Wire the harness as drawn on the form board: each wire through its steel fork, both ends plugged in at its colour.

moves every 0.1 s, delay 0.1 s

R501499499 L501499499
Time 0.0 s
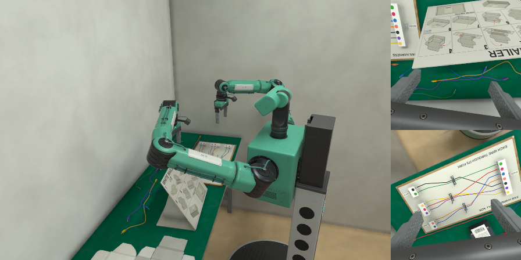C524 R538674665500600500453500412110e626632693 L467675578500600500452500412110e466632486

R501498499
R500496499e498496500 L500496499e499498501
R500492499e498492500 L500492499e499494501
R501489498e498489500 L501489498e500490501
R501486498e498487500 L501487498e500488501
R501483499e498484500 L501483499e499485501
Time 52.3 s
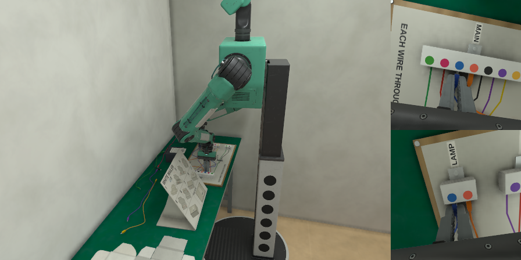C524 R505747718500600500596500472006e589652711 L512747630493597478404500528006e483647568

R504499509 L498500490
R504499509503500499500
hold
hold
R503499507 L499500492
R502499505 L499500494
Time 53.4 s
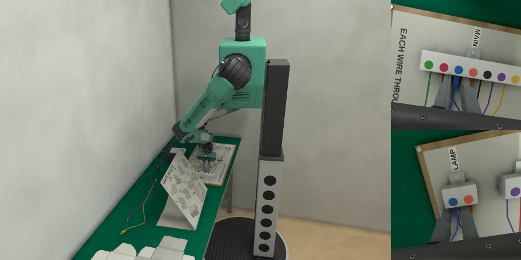C524 R506747719500600502596500472013e589652711 L512747629493597475404500529013e484647569

R500498499 L500498500
R500493499 L500494500
R501486499e503498501 L500487499
R501477499e506496504 L500477499
R499469496e506494507 L498469499
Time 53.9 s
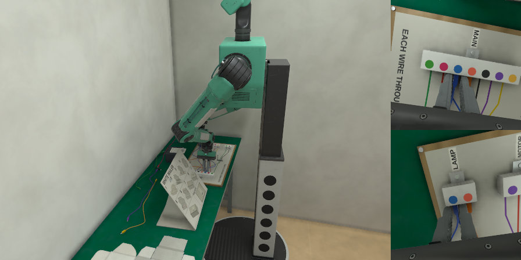C524 R506742719500600502596500472013e591651712 L512742629493596475404500528013e481645568

R494469489 L489468498501501500500
R489475481499500500500 L477472497501502500500
R482484472 L464478496502503500500e475480489
R477490465498499500500 L454483495502504499500e474478486
R475493460498499500500 L450485495503504499500e476479484
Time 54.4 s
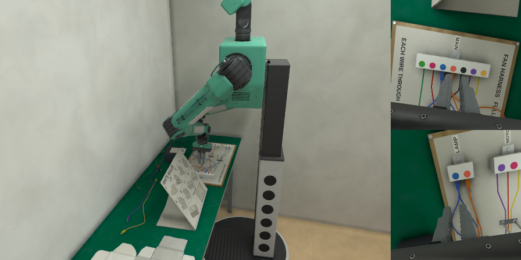C524 R499731710500600501596500472013e588653711 L499729628492597477405500532013e469636562

R475493459498500500500 L449486495503504499500e478480483
R475493459498500501500 L449486494503504499500e480480484
R474494459498499501500 L449487493503504499500e482480483
R474494459 L449488488503504499500e483481480
R473495458498499501503 L450490482503504500503e484482476
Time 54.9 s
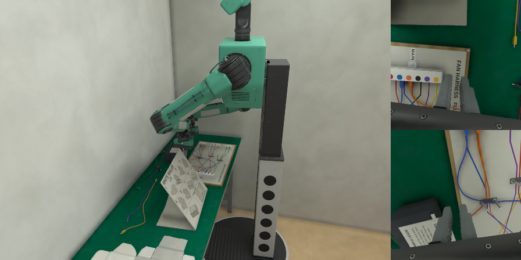C524 R485728688499600497596500473013e575661701 L471722626493598483408500539013e458625552

R474496458 L454492475503505499500
R475497459498500500500 L458494469503505499500
R476498461498500500500 L461496463502504499500
R476498463498499501500 L464498459502504499500
R478499465e475506476 L468500456502503499500
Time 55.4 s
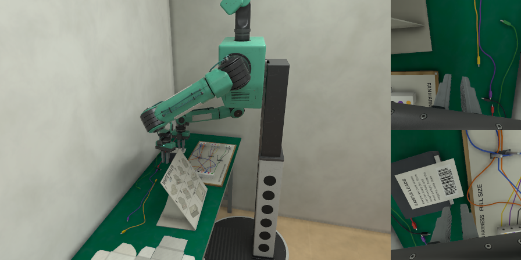C524 R470727667499600494597500474016e560666689 L447719611494599488411501546016e452617534

R479500467 L472502454503503499500e498488462
R481501468499500501500 L475503452502503500500
R482501470498500501500 L478504451502503500500
R483502472 L481505451502503499500
R483502474499499500500 L482505450502503499500
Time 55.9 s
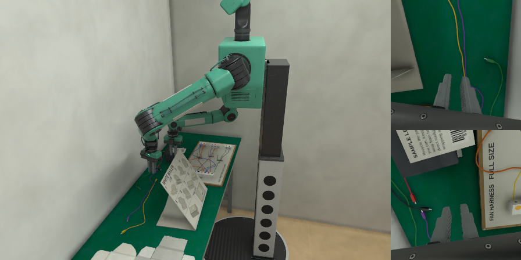C524 R459728650498600492597500475016e549667678 L432721585495600493414500552016e453612513

R484502475499499500500 L484506449501503499500e507492469
R484502476498500501500 L485507449501502499500e507492471
R486503477 L485507449501502500500e509494472
R486502477 L487507449501503500500e511496473
R486502476499499501500 L487507449501503499500e511496476
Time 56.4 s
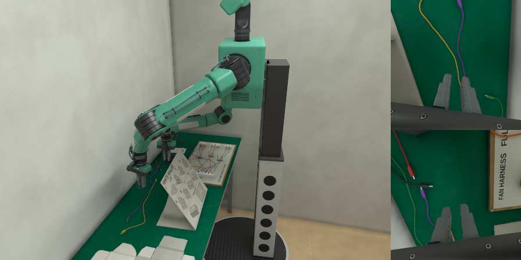C524 R450729637498599490597500476016e539667669 L423725558497600495417500556016e458608496

R485502477 L487507449501502499500e511498479
R485502478499500500500 L486507449502502499500e511499481
R485502478498500500500 L486507449502502499500e511500483
R486503478 L486506450501502499500e511502486
R486503478499499501500 L487506451501503499500e509504490
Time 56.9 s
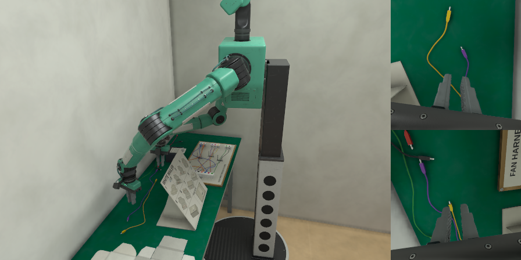C524 R441731624498599488597499476016e529664661 L415729530499600499420500559016e464608485

R488505480 L489510456
R490509484499500500500 L491513462501502500500
R493513490 L495518476
R498517496 L497520489
R500516499 L500518498
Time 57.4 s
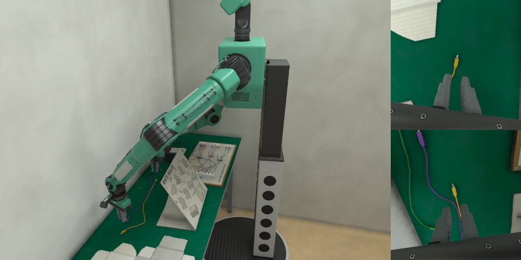C524 R435737615498599487597499477016e522661655 L409737510501600501422500562016e467614486

R501511501 L502513501
R502505501 L502506501
hold
R501499500
hold
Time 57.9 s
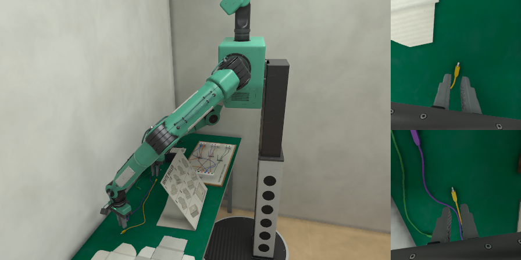C524 R435741615497599487597500477016e521660654 L409742510500600500422500562016e468617488

hold
R501499501
R501499502 L501498502
R501500503 L501497503
hold
hold
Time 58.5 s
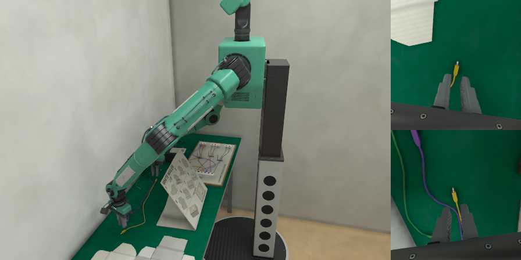C524 R435741616497599487597500477016e521660654 L409742511500600500422500562016e467617488

hold
R502502501 L501502500
R502506501500499501500 L502507501
R501512500499498501500 L502513501499501500500
R501516500499497500500 L501516500
R501516501500498500500 L501517501
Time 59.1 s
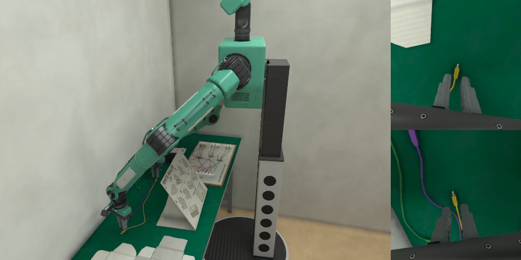C524 R435747616497599486598500480016e519659654 L409748510500600500422501563016e468622493

R501514501 L501514501
R501510501 L502510501
R501507501 L502506500
L502503500
hold
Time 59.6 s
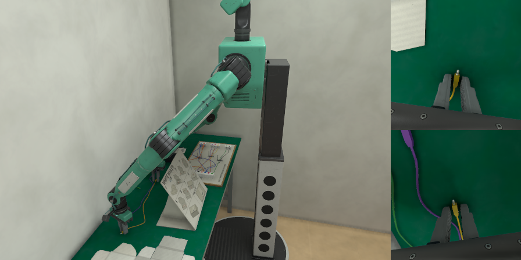C524 R435751616497599486598500480016e516658652 L409752511500600500422500563016e469627497

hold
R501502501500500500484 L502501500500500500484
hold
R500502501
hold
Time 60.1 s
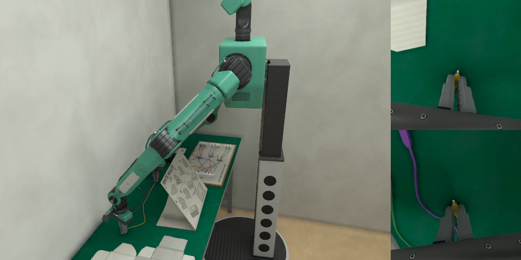C524 R435751616497599486598500480006e516658652 L409752510500600499422500563006e469627497

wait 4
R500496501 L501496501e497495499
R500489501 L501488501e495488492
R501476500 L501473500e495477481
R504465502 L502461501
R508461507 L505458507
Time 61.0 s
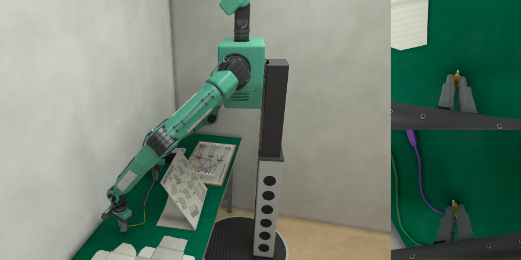C524 R435745616497599486598500480006e521660655 L409746510500600499422500563007e467617489

R513463514 L507460516499500500500
R520469524500501500500 L509467528498500501500
R527476534500502499500 L511474538498499501500e491482500
R532482541e535510526 L513480544498499501500e489488507
R534484543499502500500 L514483546498499501500e489493511
